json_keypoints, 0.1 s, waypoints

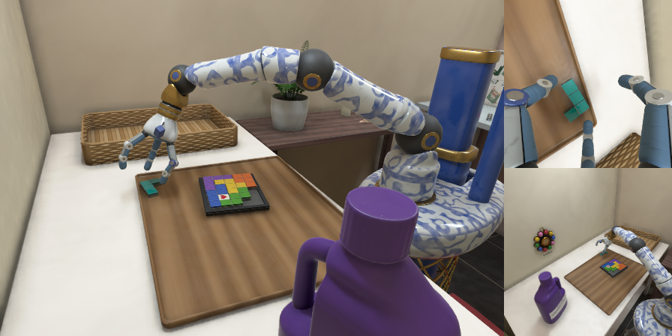R 616 -442 76, 49 -3 -87, 36 -90 23, 101, tips 0 -59 146, 51 29 147, -51 29 146. Camera 961 347 471, -61 -67 -42, -75 67 2
{"arm": {"points": [557.8, -438.1, 180.8, 594.4, -387.0, 61.9, 638.3, -496.4, 90.3], "thumb": [0.0, -58.6, 146.5], "index": [50.7, 29.4, 146.6], "middle": [-50.8, 29.4, 146.5]}}

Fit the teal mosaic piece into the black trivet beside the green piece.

{"arm": {"points": [569.6, -445.6, 169.7, 606.5, -397.1, 49.8, 643.6, -509.6, 77.4], "thumb": [0.0, -58.8, 146.5], "index": [51.4, 29.8, 146.4], "middle": [-50.9, 29.8, 146.2]}}
